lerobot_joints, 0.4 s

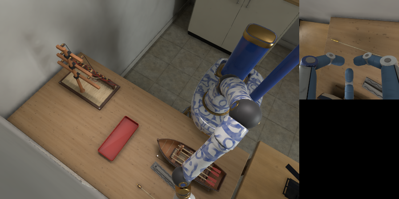R joints -18 43 -23 100 73 41 55, 615 116 116, 31 43 -85, -27 -82 -51, 22, tips 0 -19 133, 16 9 133, -16 10 132. Torso joints 590. Base. Camera 723 -68 1152, -42 -21 -88, -54 84 6
{"j1.pos": -18.1, "j2.pos": 43.4, "j3.pos": -22.8, "j4.pos": 100.5, "j5.pos": 72.9, "j6.pos": 41.4, "j7.pos": 55.4, "grip.pos": 15, "thumb_x.pos": 0.0, "thumb_y.pos": -19.0, "thumb_z.pos": 132.7, "index_x.pos": 16.3, "index_y.pos": 9.2, "index_z.pos": 132.6, "middle_x.pos": -16.3, "middle_y.pos": 9.7, "middle_z.pos": 132.4, "t1.pos": 590.4, "forward.pos": 0.0, "left.pos": 0.0, "turn_left.pos": 0.0}

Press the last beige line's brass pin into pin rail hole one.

{"j1.pos": -22.2, "j2.pos": 56.1, "j3.pos": -22.7, "j4.pos": 79.9, "j5.pos": 61.9, "j6.pos": 50.6, "j7.pos": 63.7, "grip.pos": 15, "thumb_x.pos": 0.0, "thumb_y.pos": -18.9, "thumb_z.pos": 132.7, "index_x.pos": 16.8, "index_y.pos": 9.2, "index_z.pos": 133.1, "middle_x.pos": -16.5, "middle_y.pos": 9.9, "middle_z.pos": 132.6, "t1.pos": 591.5, "forward.pos": 0.0, "left.pos": 0.0, "turn_left.pos": 0.0}
